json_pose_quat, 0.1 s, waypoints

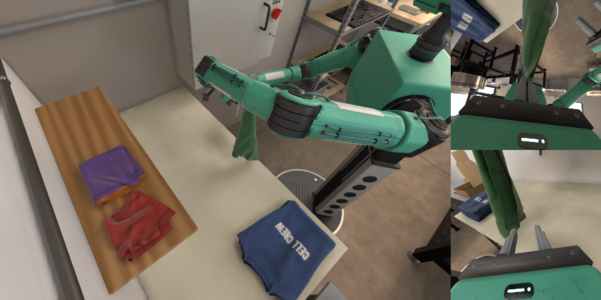R 587 -50 983, 8 91 -40, 100 -8 0, 39. L 561 99 1206, -76 -8 -65, 9 -100 1, 2. Base. Camera 553 746 1776, 7 -58 -81, -98 -20 5
{"right": {"position": [0.587, -0.050, 0.983], "rotation": [0.371, -0.616, -0.567, -0.403], "gripper": 0.039}, "left": {"position": [0.561, 0.099, 1.206], "rotation": [0.024, 0.906, 0.040, -0.420], "gripper": 0.002}, "base": [0.000, 0.000, 0.000]}

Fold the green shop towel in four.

{"right": {"position": [0.587, -0.051, 0.982]}, "left": {"position": [0.561, 0.100, 1.206], "rotation": [0.023, 0.907, 0.038, -0.419], "gripper": 0.000}}
